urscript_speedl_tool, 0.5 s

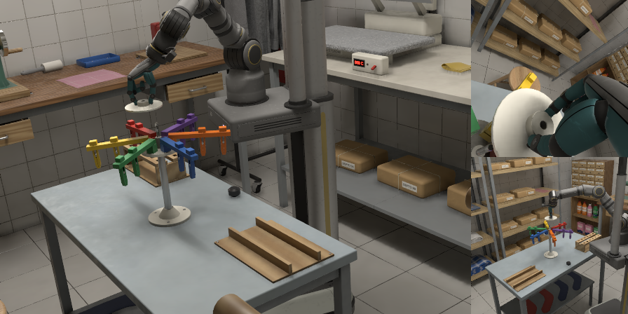R -285 439 1651, 0 100 0, -100 0 2, 14, tips 13 21 104, 13 58 105, 6 37 53. Base. Camera 775, -3 35 94, 100 9 0

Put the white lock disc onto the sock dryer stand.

speedl(in_tool([0.019, -0.034, 0.052, 0.00, 0.00, 0.01]), a=5)
rq_move(255)
set_thumb([0.000, 0.000, 0.000])
set_index([0.000, 0.000, 0.000])
set_middle([0.000, 0.000, 0.000])
set_base([0.000, 0.000, 0.000])
